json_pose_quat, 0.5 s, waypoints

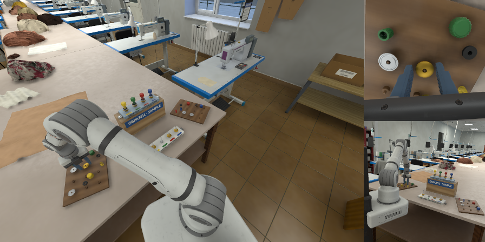R 531 429 32, 0 0 -100, 30 -95 0, 36. Base. Camera -5 113 730, 61 -32 -73, -46 -89 0
{"arm": {"position": [0.531, 0.429, 0.032], "rotation": [0.000, 0.988, 0.152, -0.002], "gripper": 0.036}, "base": [0.000, 0.000, 0.000]}

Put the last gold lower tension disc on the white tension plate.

{"arm": {"position": [0.531, 0.429, 0.035], "gripper": 0.016}}
